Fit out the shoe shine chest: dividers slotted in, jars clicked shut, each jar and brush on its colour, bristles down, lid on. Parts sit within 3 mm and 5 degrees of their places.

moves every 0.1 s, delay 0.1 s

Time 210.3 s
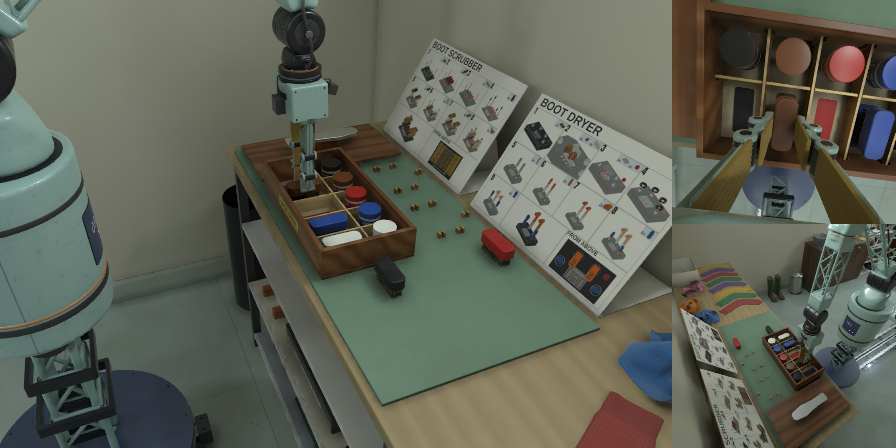C535 R483662533501600501539500408033e464461523

R499504500
hold
hold
hold
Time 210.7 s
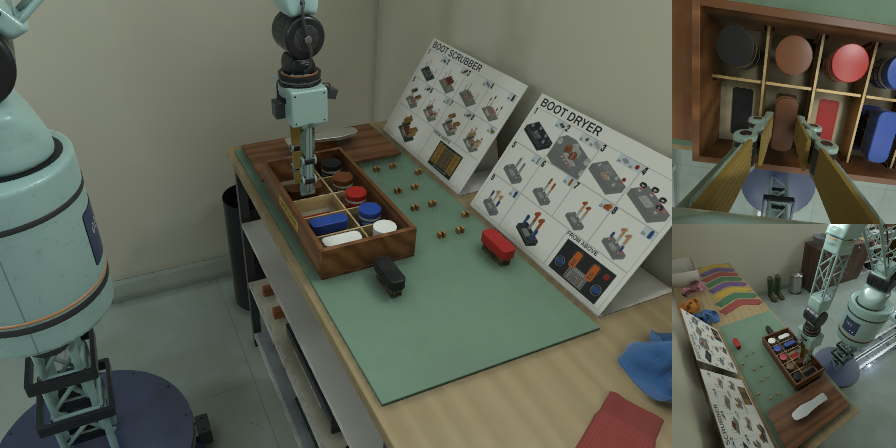C535 R483663533501600501539500408033e465462523

R501500500500500500510
R500499500500500500509
R500499500
hold
hold
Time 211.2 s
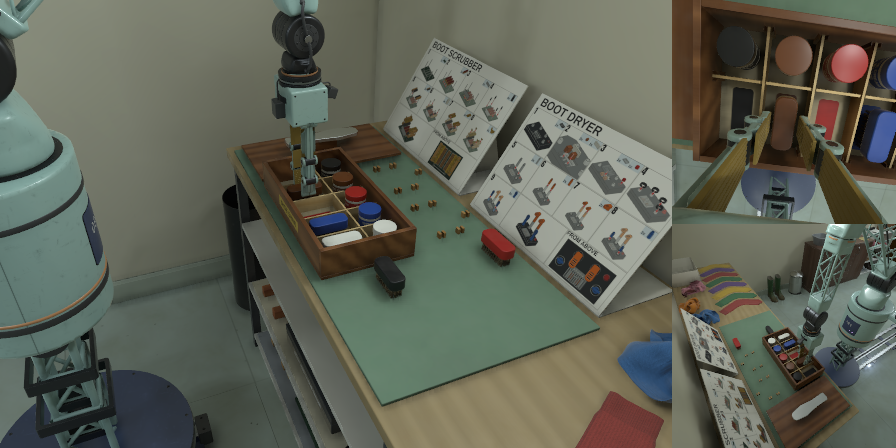C535 R483663533501600501539500408042e464462523

hold
hold
hold
R500490500
R502480499500499500500
